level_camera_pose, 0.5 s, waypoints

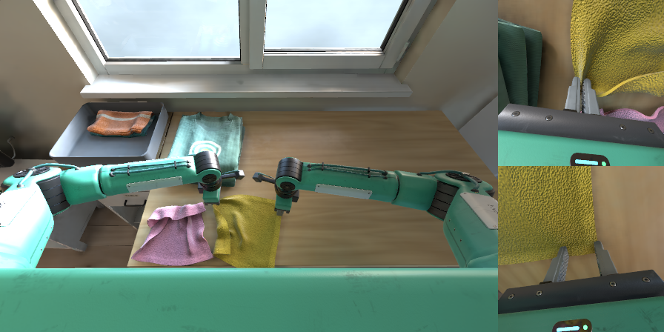R 112 692 319, 0 100 0, 19 0 98, 41. L -117 691 344, 0 100 1, 1 1 -100, 4. Base. Head 0 54. Camera 1456, 0 81 58, 100 0 0
R528673330500600500519500598041 L471673336500600501501501400004 B500500500 E500500

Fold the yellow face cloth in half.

R528674330500600500517500598033 L471673336500600501501501400000
